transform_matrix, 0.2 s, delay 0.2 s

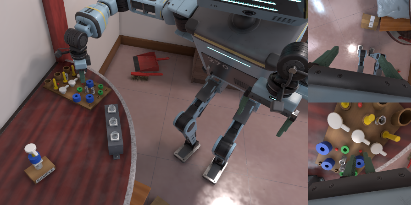R 441 -545 54, 0 0 -100, -54 -84 0, 22. L 380 206 297, 0 0 -100, 0 -100 0, 110. Base. Camera 961 229 805, -59 -40 -70, -63 77 9
right matrix: 0.842 -0.539 -0.004 0.441 -0.539 -0.842 0.000 -0.545 -0.003 0.002 -1.000 0.054; gripper: 0.022
left matrix: 1.000 0.000 0.000 0.380 0.000 -1.000 0.000 0.206 0.000 0.000 -1.000 0.297; gripper: 0.110
base: 0.000 0.000 0.000

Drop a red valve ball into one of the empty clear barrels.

right matrix: 0.838 -0.546 -0.003 0.442 -0.546 -0.838 -0.001 -0.548 -0.002 0.003 -1.000 0.048
